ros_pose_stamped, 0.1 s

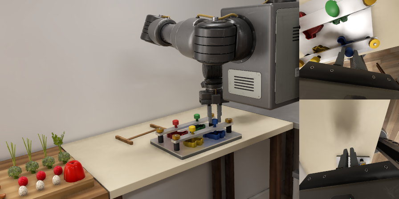R 456 -224 992, 0 0 -100, -97 -26 0, 7. L 372 -13 931, 0 0 -100, -50 -87 0, 25. Base. Camera -558 850 1347, 83 -50 -24, -53 -84 -8
right_pose: {position: {x: 0.4557, y: -0.2239, z: 0.9923}, orientation: {x: 0.793, y: -0.609, z: 0.000, w: 0.001}}
right_gripper: {position: 0.0074}
left_pose: {position: {x: 0.3717, y: -0.0132, z: 0.9315}, orientation: {x: -0.966, y: 0.258, z: 0.000, w: 0.001}}
left_gripper: {position: 0.0248}
base: {forward: 0.0000, left: 0.0000, turn_left: 0.000}

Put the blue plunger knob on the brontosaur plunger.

right_pose: {position: {x: 0.4559, y: -0.2238, z: 0.9921}, orientation: {x: 0.793, y: -0.609, z: 0.000, w: 0.001}}
right_gripper: {position: 0.0087}
left_pose: {position: {x: 0.3717, y: -0.0130, z: 0.9303}, orientation: {x: -0.966, y: 0.258, z: 0.000, w: 0.001}}
left_gripper: {position: 0.0358}
